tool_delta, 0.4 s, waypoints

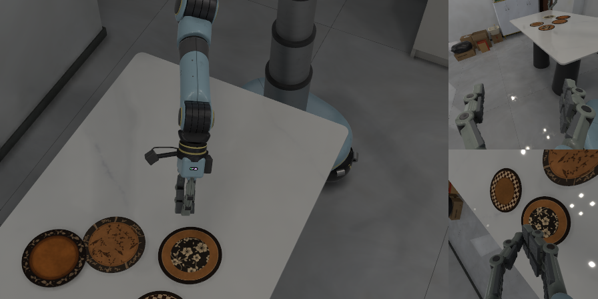R -80 1357 826, -12 82 -55, -23 52 82, 0. L 707 1319 1299, -64 30 -71, -69 20 70, 104. Camera 1521, 1 80 60, 100 -1 0

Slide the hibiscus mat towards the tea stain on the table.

R499488507502503490500 L500500500500500500500
